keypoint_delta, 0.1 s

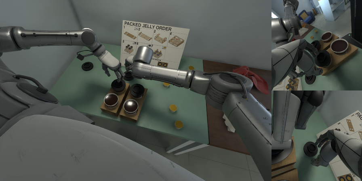R -29 583 514, 1 100 -1, -49 1 87, 55, tips 13 15 134, 25 86 135, 7 86 135, -11 43 71. L -124 528 430, 0 100 0, -90 0 43, 54, tips 13 -15 134, 26 -86 135, 7 -86 135, -11 -43 68. Base. Head 28 57. Camera 667, 0 84 54, 100 0 0

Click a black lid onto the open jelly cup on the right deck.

R481522526502502502493499507t500500500i500500500m500500500r500500500 L461504534502501490499501508t500500500i500500500m500500500r500500503 B500500500
